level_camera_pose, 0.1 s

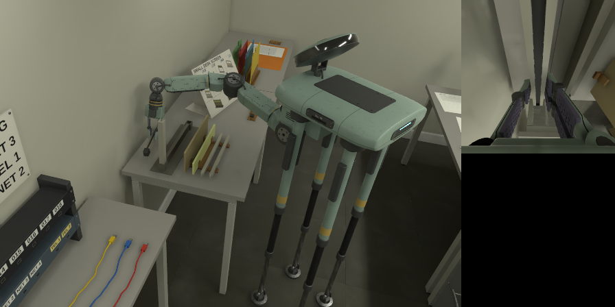R -298 1079 1583, -6 95 -30, 98 0 -19, 24. Base. Camera 1188, 5 59 80, 100 -8 0
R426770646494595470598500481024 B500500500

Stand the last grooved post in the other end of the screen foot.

R431766653498599487598499480013
